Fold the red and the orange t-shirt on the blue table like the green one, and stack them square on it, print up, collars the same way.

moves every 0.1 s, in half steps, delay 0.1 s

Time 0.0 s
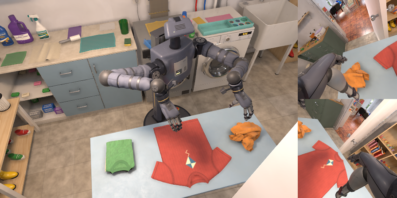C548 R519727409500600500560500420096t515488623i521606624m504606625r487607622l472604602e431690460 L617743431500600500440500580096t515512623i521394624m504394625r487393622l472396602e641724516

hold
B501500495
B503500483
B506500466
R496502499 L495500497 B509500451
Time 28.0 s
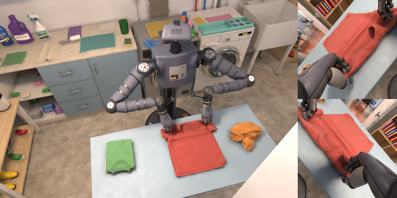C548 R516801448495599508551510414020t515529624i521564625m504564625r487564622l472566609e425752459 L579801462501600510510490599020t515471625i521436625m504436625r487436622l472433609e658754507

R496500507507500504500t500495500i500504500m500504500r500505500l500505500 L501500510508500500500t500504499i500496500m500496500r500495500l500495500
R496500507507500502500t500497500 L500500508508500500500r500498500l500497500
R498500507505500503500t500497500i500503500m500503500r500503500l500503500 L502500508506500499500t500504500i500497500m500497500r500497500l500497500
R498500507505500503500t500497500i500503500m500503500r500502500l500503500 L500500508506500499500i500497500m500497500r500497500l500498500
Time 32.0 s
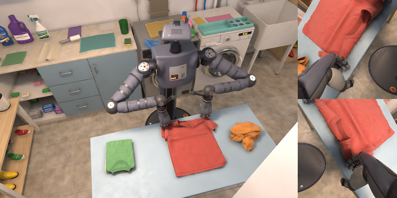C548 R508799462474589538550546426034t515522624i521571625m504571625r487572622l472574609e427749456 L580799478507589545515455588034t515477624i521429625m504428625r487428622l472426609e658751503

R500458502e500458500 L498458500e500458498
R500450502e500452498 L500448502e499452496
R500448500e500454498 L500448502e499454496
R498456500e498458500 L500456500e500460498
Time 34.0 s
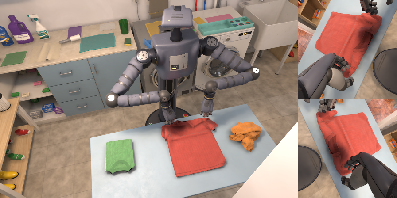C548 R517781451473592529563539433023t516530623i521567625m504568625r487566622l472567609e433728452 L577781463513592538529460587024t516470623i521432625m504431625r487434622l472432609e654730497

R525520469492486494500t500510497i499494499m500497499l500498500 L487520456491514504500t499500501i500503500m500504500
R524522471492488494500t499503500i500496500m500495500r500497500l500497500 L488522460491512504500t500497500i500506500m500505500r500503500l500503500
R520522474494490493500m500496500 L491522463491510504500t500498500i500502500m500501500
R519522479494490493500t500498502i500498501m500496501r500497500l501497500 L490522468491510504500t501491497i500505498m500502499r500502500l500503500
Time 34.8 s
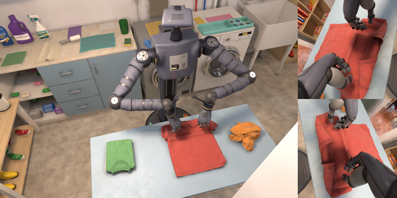C548 R525791441478596517576527442008t516537623i521560625m504561625r487560622l472562609e436733452 L572791448512596524545473585011t516465623i521441625m504438625r487440622l472438609e650734494

R511534493494496491500t499498501i500499500m500498500l500499500 L493536481491504504500t500501501i500499500m500501500e494510501
R507530496497498495500t500503500i500498500m500499500 L493532489495502503500t501494498i500504499m500502499
R505526503t501509497i500496498m500498499 L494528500t500499500i500501500m500501500
R501522506t500501500i500501500m500500501 L495522505t500496499i500501500m500501500
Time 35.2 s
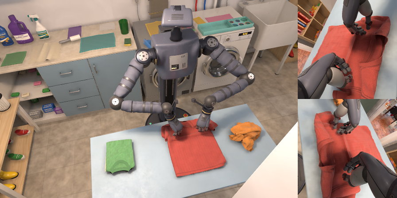C548 R527799439483598512579521443003t516540623i521557624m504559625r487559622l472561609e436737454 L571799444511598519548479585006t516463623i521443625m504441625r487441622l472439609e648738495

R499518511t500504499i500498500m500498500 L495518512498500500500t500492498i500502499m500502499
R498512515t499494502i500504502m500501501 L496512516t501488496i500505498m500503499
R498506517t500502500i500499500m500499500 L496506517500500500500t501492497i500504499
R496502517t499494502i500501501 L497502519t499508503i500497502m500499502
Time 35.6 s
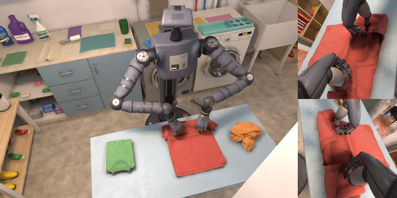C548 R527802442483598512579521443003t515540623i521558625m504559625r487559622l472561609e436738455 L570802447510598518548479585000t516455621i521444624m504443624r487441622l472439609e648739496

R495502520500498502500 L495502522502500500500m500498501
R496500524503498503500 L494500526504500499500i500498501
R496500524503500503500m500501500e500498498 L495500528503500497500
R496500526503500503500 L493500529503500497500
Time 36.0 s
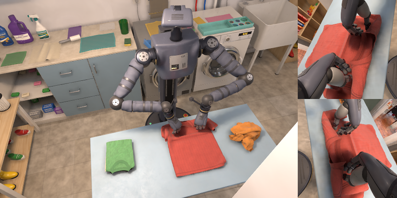C548 R526802447481597514579523443007t514536624i521558626m504558625r487559622l472561609e436739456 L568802453511597520548477585007t515464625i521442625m504442625r487441622l472439609e648741498

R494500526503500503500 L493500531505500497500
R495500528503500505500 L491500531505500497500
R495500528503500505500 L491500531505500497500
R497500528503500505500 L493500531506500499500
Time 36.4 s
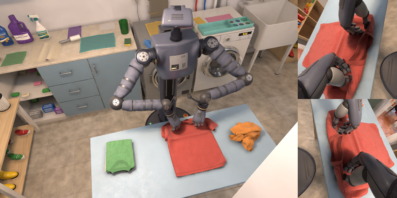C548 R525802452478596515578527444008t514536624i521558626m504559625r487559622l472561609e436739456 L567802459513596523548474584007t515464625i521442625m504441625r487441622l472439609e648742498

R494502526503500505500 L493500531505500497500
R496502526503500505500 L493502529505500497500
R496500524503500505500 L492500527505500497500
R496500524505500505500 L494500526505500497500
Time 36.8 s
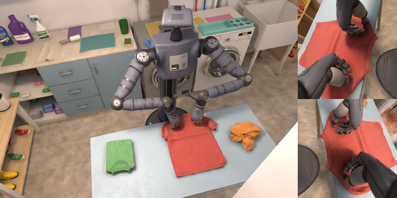C548 R524803458475595518577531445008t514536624i521558626m504559625r487559622l472561609e436741456 L566803465515595526547469583007t515464625i521442625m504441625r487441622l472439609e647743498

R496500524505500505500 L494500526505500497500
R496500524503500505500 L494502526508500498500e497500495
R495502522503500505500 L494502526508500498500
R495502522503500505500 L496500524505500497500
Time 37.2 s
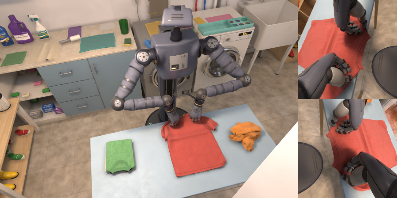C548 R523803464471593521576536446008t514536624i521558626m504559625r487559622l472561609e438742456 L564803471517593531546464581007t515464625i521442625m504441625r487441622l472439609e646744498

R495500522503500505500 L494500526505500497500
R497500521505500505500 L494500524505500497500
R497500521506500507500 L496500524507500496500
R497500521504500507500 L496500524507500496500
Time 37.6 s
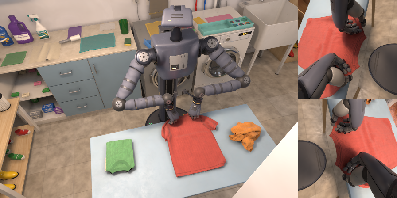C548 R522803468468592524574540447008t514536624i521558626m504559625r487559622l472561609e439743456 L563803476520592535545460580007t515464625i521442625m504441625r487441622l472439609e644745497

R497502521504500507500 L496502524507500496500
R497502519503500505500e509500496 L495502522507500496500
R497500513503500503500 L498500515
hold
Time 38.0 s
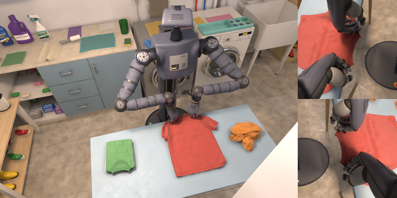C548 R521803472463589526573545448008t514536624i521558626m504559625r487559622l472561609e441745456 L563803481522589539544455578007t515464625i521442625m504441625r487441622l472439609e643746497

hold
hold
R498482499497502497500m500499500 L504482499496500501500r500501500
R493464498496504493500 L508464498493498504500
R490458494494504491500 L512458497491494504500
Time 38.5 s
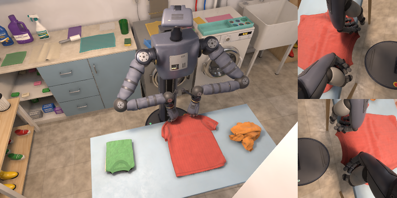C548 R521801472464590526572544447008t514536624i521558626m504559625r487559622l472561609e441744456 L563801482522590539544456578007t515464625i521442625m504441625r487441622l472439609e643746497

R489464490494506491500 L515464494491494504500
R487472489494508491500 L521474493491494504500
R486482485494508491500 L524482490489492507500
R482490478491510490500 L531490486487490507500
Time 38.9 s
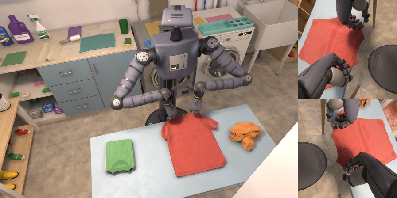C548 R518794470471593523573537442007t514536624i521558626m504558625r487559622l472561609e435740457 L566794480517593533542463583008t515464625i521442625m504441625r487442622l472439609e648742500

R478496471489512488500 L541496481485488506500
R473500457486514487500 L551498475483484506500
R470500446486516487500 L561500466483482506500
R467500436486518487500 L568502460481482507500
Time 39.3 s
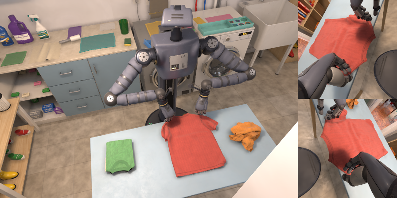C548 R514793463481597518570526433007t514536624i521558626m504558625r487559622l472561609e425735462 L574793476510597524536474590008t515464625i521442625m504441625r487442622l472439609e656738510

R468500432484520487500 L572502457481480507500e538460560
R469502436484520487500 L568500460483480504500e529464550
R473502441487520489500 L562500461483482504500e522470544
R478502448489518490500 L551502466486484503500
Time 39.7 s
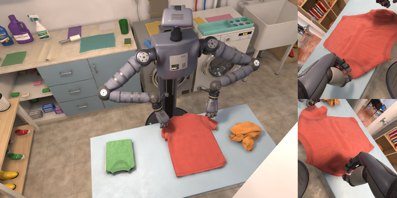C548 R508793449493599509562512422007t514536624i521558626m504558625r487559622l472561609e416729469 L589793466503599512523488597008t515464625i521442625m504441625r487442622l472439609e664730523

R487502458490514494500 L543504473488486501500
R493508471493512496500 L530508480492486500500
R497514480495512497500 L521516484494488501500
R500522484496510499500 L513524486496490501500
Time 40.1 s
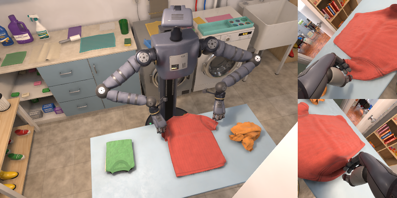C548 R505794439499600502552503414007t514536624i521558626m504558625r487559622l472561609e414729472 L599794460500600502511498599008t515464625i521442625m504441625r487442622l472439609e666727529

R500528485496508499500 L514530488496492499500
R499530490498506499500 L508530492498494499500
R500526494498504499500e507508496 L505528495498496500500
R500522498 L503520497
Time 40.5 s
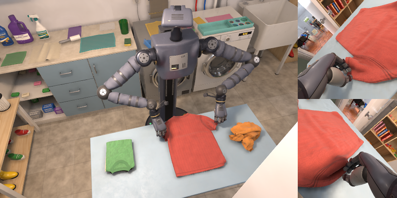C548 R505799436500600500547500412007t514536624i521558626m504558625r487559622l472561609e415731472 L601800457500600500506500600008t515464625i521442625m504441625r487442622l472439609e665730529

R500516498500502500500 L502516500500498500500
R500516500 L500512500
R500512500 L500510500
hold
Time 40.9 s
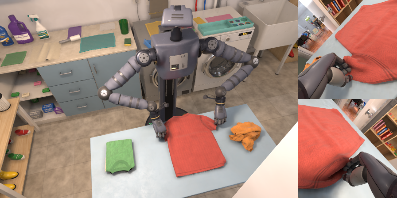C548 R505803436500600500546500411007t514536624i521558626m504558625r487559622l472561609e417733471 L601804457500600500504500600008t515464625i521442625m504441625r487442622l472439609e665732529

R500502502
hold
R500502500 Lm500500501
R498502500
R492502500 L503502503
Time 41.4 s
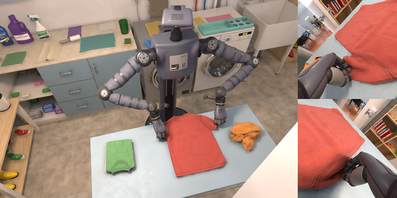C548 R505804436500600500546500411007t514536624i521558626m504558625r487559622l472561609e417733471 L601804457500600500504500600007t515464625i521442625m504442625r487442622l472439609e665732529

R484502502500502500500i500500499 L504502507
R478502502 L507502511
R478502503500504500500i500501500 L507502511
R478500503 L507502511
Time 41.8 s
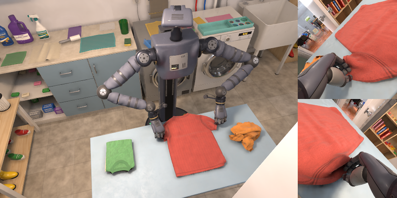C548 R502804436500600500545500411007t514536624i521557625m504558625r487559622l472561609e415732473 L602804458500600500505500600007t515464625i521442625m504442625r487442622l472439609e665731530

R480500503500502502500 L507502511
R480502503500502502500 L507502511
R481502505500504500500 L506502509
R481502505 L506502509
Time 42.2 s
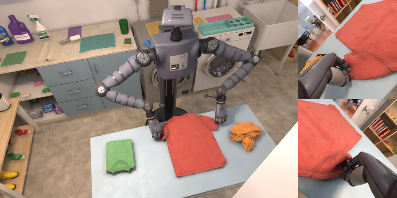C548 R498804437500600500543500410007t514536624i521558625m504558625r487559622l472561609e412729475 L604804460500600500504500600007t515464625i521442625m504442625r487442622l472439609e666730532

R481502505 L505502511
R481502505500502500500 L505502511
R479502505500504500500 L505502511
R481502507 L504502509
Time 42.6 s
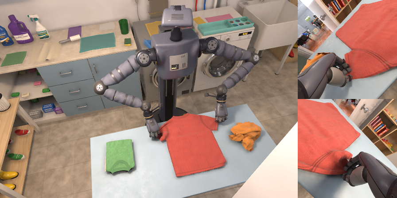C548 R493804438500600499541499409007t514536624i521558625m504558625r487559622l472561609e410726478 L604804462500600500505500600007t515464625i521442625m504442625r487442622l472439609e666729534

R482502509502502501500 L504502509
R482502509502502501500 L505502511i500501500
R482502509500502500500 L505502511
R480502509500502500500i500499501 L505502511
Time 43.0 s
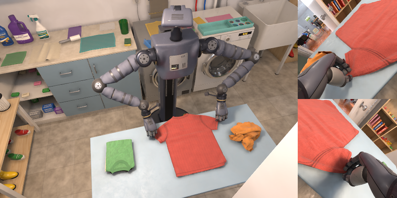C548 R489804440500600500539500408007t514536624i521558625m504558625r487559622l472561609e407723481 L605804465500600500505500600008t515464625i521441626m504442625r487442622l472439609e667727536

R482502509500502500500 L504502509
R487502507 L501502506m499500500
hold
Ri500499499 Li500502499
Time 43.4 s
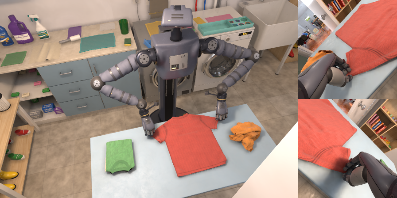C548 R487804441501600500539499408007t514536624i521558626m504558625r487559622l472561609e406721483 L606804466500600500504500600007t515464625i521441626m503442625r487442622l472439609e667727537

Lm500499500
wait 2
R500488498i499500499m500501500 L498486500500502500500t500501500i500499500m501498500r500499500l500499500
R501472496t501498500i499502499m500502500r500501500l500502500 L496472499t500502500i500498500m501497500r500498500l500498500
R502464491 L491466496500504500500i500497500
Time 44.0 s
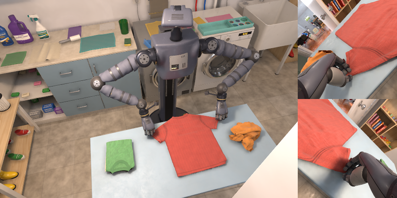C548 R486803441500600500538500408007t514536624i521558625m504558625r487559622l472561609e406720483 L606803466500600500505500600007t515464625i521443625m504441625r487441622l472439609e667726537

R503468489t500497500i500503501m500503500r500503500l500503500 L486468495500504500500t500503499i500497500m500498500r500497500l500498500
R504474484t500498500r500502500 L484472494500506500500t501502500r500498500
R504478483t500497500i501503500m500503500r500503500l500502500 L480476493500508500500t501503500i500497500m500498500r500497500l500497500
R507482478500502500500 L473480490500508500500
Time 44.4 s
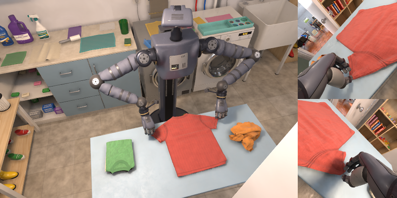C548 R487796439500600500539500408013t515533625i520561625m504561625r487562622l472564609e405718483 L603796465500600500508500600013t515467624i521439625m504439625r487438622l472437609e668725536

R512486472t500497500i500503500m500503500r500503500l500503500 L465484490500510500500t500504500i500496500m500497500r500497500l501496500
R517488463500504500500 L453486487500512500500e492516461
R524488455500506500500t500496500i500503500m500503500r500504500l500504500 L442486484500514500500t500504500i500496500m500496500r500496500l500496500
R529490445500506500500t500497500i500503500 L431486480500518500500
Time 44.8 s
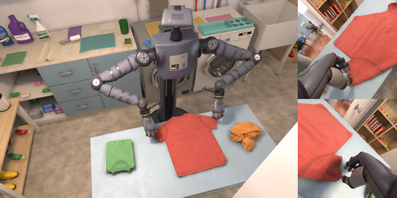C548 R489793433500600500537500407019t515530625i521564625m504564625r487565622l472567609e407719480 L596793463500600500516500599020t515471624i521436625m504436625r487435622l473433609e667727530

R532492440500506500500t500497500i500504500m500503500r500503500l500503500 L423486480500520500500t500504500i500496500m500496500r500496500l500496500
R537490435500508500500t500498500m500503500r500502500e541524448 L416488478500520500500m500497500r500497500
R540490432500508500500t500497500i500503500m500504500r500503500l500503500 L410490478500522500500t500504500i500496500m500496500r500496500l500496500
R541492428500508500500t500497500 L407490476500522500500e448532418
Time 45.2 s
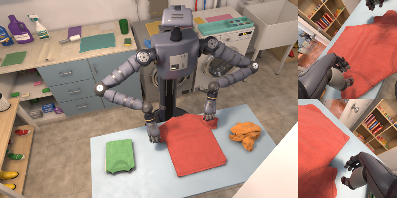C548 R496791420500600500532500405026t515526624i521568625m504568625r487568622l472570609e414725471 L579790459500600500529500596029t515475624i521431625m504431625r487431622l473429609e660735516

R541494428500510500500t500496500i500503500m500503500r500503500l500504500 L405490477500522500500t500503500i500497500m500497500r500497500l500497500e444526417
R542494429498508500500 L406492479500520500500e439524423
R542494431498508500500t500497500i500503500m500502500r500503500l501503500 L408494480500520500500t500502500m500498500r500498500l500498500e435520430
R541494434m500502500 L413496481500518502500e437516438
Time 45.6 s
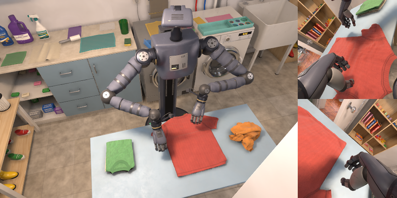C548 R507789403500600500525500403034t515522624i521571625m504571625r487572622l472574609e428731457 L557788453501600500546499589036t515478624i521428625m504428625r487427622l472425609e644742495

R538496439500506500500l500501500 L419498481500516502500
R533498444 L421500483498514500500
R530498449 L421502483498514500500
R528502456 L417506484500514500500
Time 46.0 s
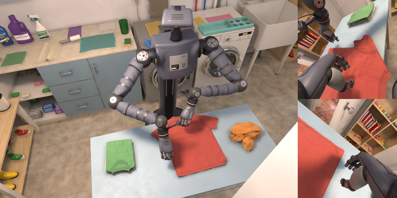C548 R514789391500600501522501402037t514521624i521573625m504573625r487574622l472576609e436733452 L541787449500600500555500583037t515479624i521427625m504427625r487426622l472424609e634745486

R526504458 L415508482500514500500e430504460
R526510458 L417510482498512500500e429502464
R527516460 L419512481499512502500
R526520463 L421514483500512502500
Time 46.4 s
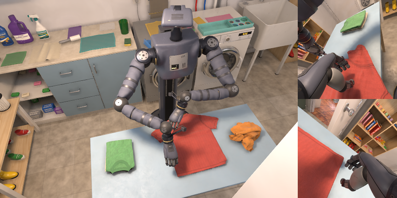C548 R520790380500600501522501402037t514521624i521573625m504573625r487574622l472576609e447735446 L521790445501600500564500577037t515479624i521427625m504427625r487426622l472424609e614747476

R524522463 L424516486500510500500
R521524468 L431518487498508500500
R518522473 L439518489498508500500
R513520480 L452516490
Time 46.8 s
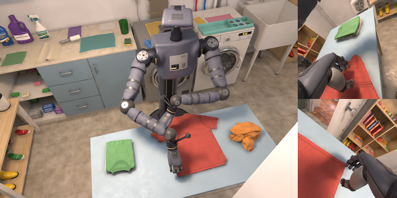C548 R525795374500600501522501402037t515521624i521573625m504573625r487574622l472576609e454736444 L506793442501600500569500572037t515479624i521427625m504427625r487426622l472424609e603748473

R509520487 L463516493500504502500
R507518494 L472518495e472500497
R504516499 L476520496
R500514500 L481522497
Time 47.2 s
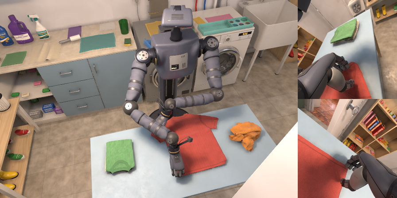C548 R527799370500600501522501402037t515521624i521573625m504573625r487574622l472576609e459738443 L497797440500600500572500570037t515479624i521427625m504427625r487426622l472424609e594748472

R500514500 L485524498
R502512500e502500500 L489520497
R502512501e502500500 L493516498
R500510500e502500500 L496514501
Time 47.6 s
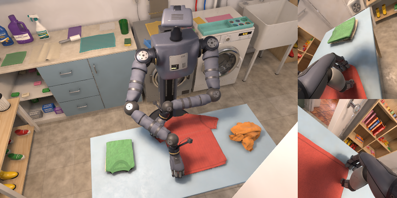C548 R527802370500600500522500402037t515521624i521573625m504573625r487574622l472576609e460739444 L494801439500600500572500570037t515479624i521427625m504427625r487426622l472424609e591750473

R500508500 L500512500
R500506500 L500508500
R500506500 L500506500
hold
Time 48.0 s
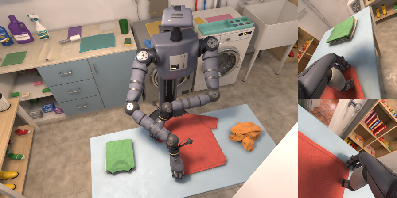C548 R528804370500600500522500402037t514521624i521573625m504573625r487574622l472576609e460739444 L494804439500600500572500570037t515479624i521427625m504427625r487426622l472424609e590750474

R498504500500502500500t501500500 Li500499501
L502502500
R500504500500500500500
Lt500501500
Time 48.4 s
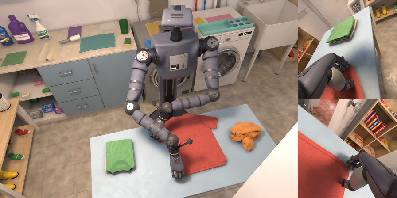C548 R528804370500600500521500402037t515520624i521573625m504573625r487574622l472576609e460739444 L493804439500600500572500570037t515479624i521427625m504427625r487426622l472424609e590751474

R499504502r500497500l500497500 Lt501500500i500501500r500503500l500503500
Rt501506499i500498500m500499500r500494500l500494500 L502504501t501495499i500503499m500501500r500507500l500507500
R499504504t501512498i500495499m500497499 Lt501490499i500506499m500502500r500506500l500506500
R500504506t502520495i500490498m500495499 L505502503t501482496i500510498m500504499
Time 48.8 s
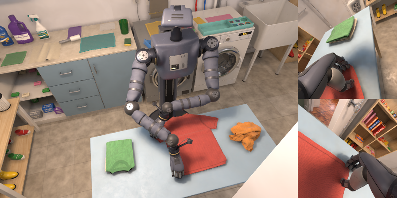C548 R528804371500600500522500402031t515525624i521571625m504572625r487569622l472571609e460739444 L494804439499600500572500570032t515475624i521430625m504427625r487432622l472430609e590751474

R497504505t502526492i500486497m500492498r500498500l500498500 L505502503t502476493i499513497m500507498r500502500l500502500
R497502505t502521492i500488497m500493498r500498500l500498500 L505502503t502478492i499513497m500508498r500503500l500503500
R499502504t501513496i500491498m500494499r500496500l500496500 L503500503t501487495m500507499r500504500l500504500
R499500504t500505499m500496500r500495500l500495500 L503500503t500494499i500506499r500504500l500504500
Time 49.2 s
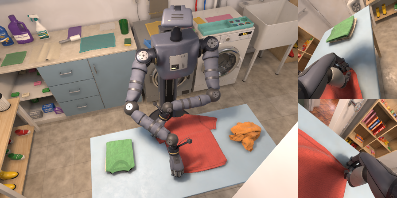C548 R527804372500600500522500402001t517547618i521561623m504563623r487566622l472568609e459740444 L495804440500600500572500570002t517455618i520440623m504436623r487435622l472433609e591751474

R499500504i499493499m500496500l500495500 L503500503i500507498m500503500r500504500l500504500
R499500504i499492498r500496500l501496500 L505500503m500503500r500504500l500504500
R499500504t500505499m500497500r500496500l501497500 L505500503i500508498m500503500r500504500l500504500
R499502504i500492498l500497500 L503500503m500503500
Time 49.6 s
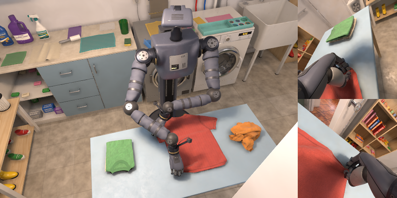C548 R527804373500600500522500402000t517546619i521560624m504561623r487560622l473562609e458740445 L495804441500600500572500570000t517455619i520440624m504439623r487440622l472438609e592751474

R499502504t501508497i500490497m501496499 L503500503t501492497i500511497m500504499r500502500
R499502504t501511495i500488496m501495498r500498500l500498500 L503502503t501488495i500512496m500504499r500502500l501502500
R499502504t501513494i499487495m500494498l500498500 L505502503t501486494i500514496m500505499r500502500
R499502504t501514493i499486495 L505502503t501484493i499515495m500505499r500502500l500502500
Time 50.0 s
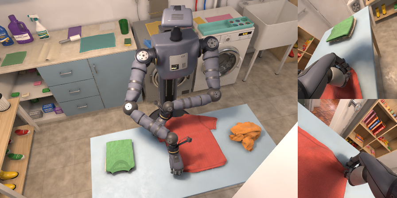C548 R527804373500600500522500402000t517547619i521560624m504559623r487558622l472560609e458740445 L496804441500600500572500570000t517455620i521441625m504441623r487442622l472440609e593751474

R499502504t501514493i499485495r500499500 L503502503t501483492i499516494r500502500l500502500
R497502505t501515493m501496499r500499500l500499500 L503502503t501482491i499517493m500505498r500503500l500503500
R497502505i500484495m501496499r500498500 L505502503m500505498
Rt502516492m501495499l500498500 Lt501482491
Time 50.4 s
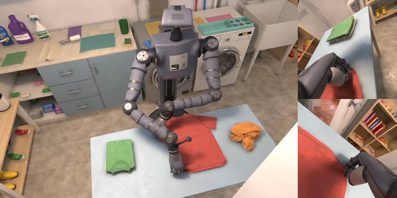C548 R527804374500600500522500402000t517547620i521561625m504557623r487557622l472558609e457740445 L497804442500600500572500570000t518455620i522441625m504443623r487445622l472443609e594752475

Ri499483494r500498500 L500502502
Rt501517492 Lt500481491m501504499r500501500
Ri498483493m500495498r500498500l500499500
Li497518494l500501500
Rt502518491i499482493m500494498l500499500 Li497519493m500504498r500501500
Lt501481490m500505498r500502500l500501500
